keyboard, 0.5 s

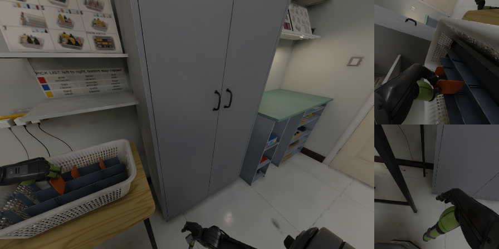R -4 844 280, -40 89 -22, -25 13 96, 96, tips 15 -10 124, 21 99 126, 4 103 125, -13 104 121, -28 103 103. L -537 425 339, -14 83 53, -87 15 -47, 0, tips 15 -42 124, 24 -54 125, 7 -55 125, -10 -43 56, -22 -42 50. Base. Head -29 29. Camera 1287, 0 48 88, 100 0 0

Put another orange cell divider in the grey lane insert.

L> f12 w1
